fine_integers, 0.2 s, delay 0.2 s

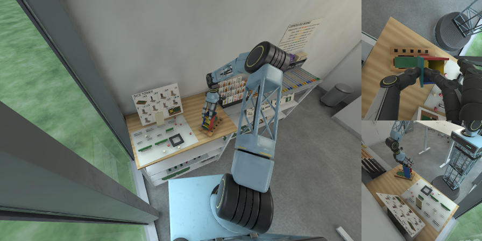R 743 -139 219, -26 -9 -96, -70 71 12, 0, tips 0 -12 175, 30 95 176, 0 10 177, -30 94 176. Camera 14 196 1087, 60 -6 -80, -10 -100 0
74343,-13901,21850,11069,-26343,-231,0,0,-1209,17470,3035,9504,17627,0,995,17723,-3034,9429,17614

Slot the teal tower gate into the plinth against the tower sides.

74287,-13725,20757,11072,-26350,-228,0,0,1469,15962,3034,9585,17574,0,-3167,14957,-3034,9409,17621
